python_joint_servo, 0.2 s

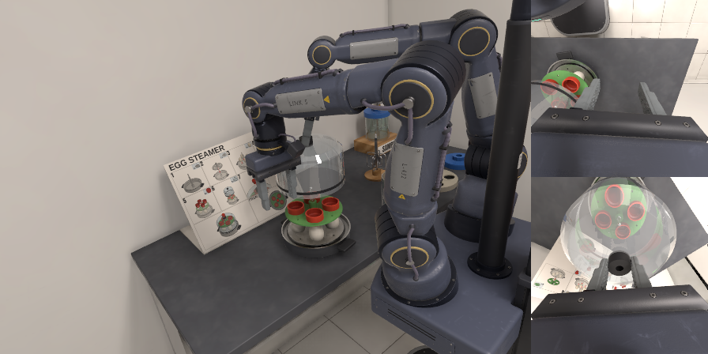R joints -75 37 -40 73 7 74 -1, 404 126 327, 21 18 -96, -64 77 0, 35. L joints 38 -14 28 107 -14 81 -18, 302 321 271, 0 0 -100, 15 99 0, 61. Torso joints 516. Camera -281 753 688, 74 -51 -44, -62 -77 -15
right.servo_j([-1.316, 0.643, -0.693, 1.268, 0.130, 1.299, -0.025])
right.gripper.move(0.035)
left.servo_j([0.671, -0.242, 0.480, 1.871, -0.236, 1.415, -0.323])
left.gripper.move(0.061)
torso.move(0.516)

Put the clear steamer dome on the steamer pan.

right.servo_j([-1.320, 0.646, -0.690, 1.271, 0.132, 1.293, -0.021])
right.gripper.move(0.000)
